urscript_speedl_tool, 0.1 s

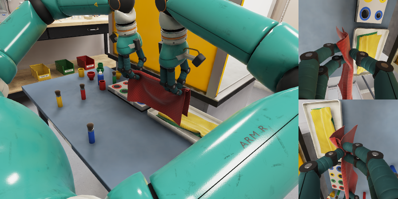R 93 240 477, 18 97 18, -67 26 -70, 0, tips 0 -16 144, 12 -2 146, -12 -1 144. L -29 256 605, 18 97 18, 66 -25 71, 1, tips 0 11 144, 12 -13 145, -12 -2 146. Base. Camera 470, 3 50 86, 100 -7 0

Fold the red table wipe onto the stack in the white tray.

speedl(in_tool([0.005, -0.005, 0.002, 0.00, 0.00, 0.00]), a=5) # right
rq_move(255) # right
set_thumb([0.000, 0.000, 0.000]) # right
set_index([0.000, 0.000, 0.000]) # right
set_middle([0.000, 0.000, 0.000]) # right
speedl(in_tool([-0.007, 0.005, -0.001, 0.00, 0.00, 0.00]), a=5) # left
rq_move(255) # left
set_thumb([0.000, 0.000, 0.000]) # left
set_index([0.000, 0.000, 0.000]) # left
set_middle([0.000, 0.000, 0.000]) # left
set_base([0.000, 0.004, 0.00])
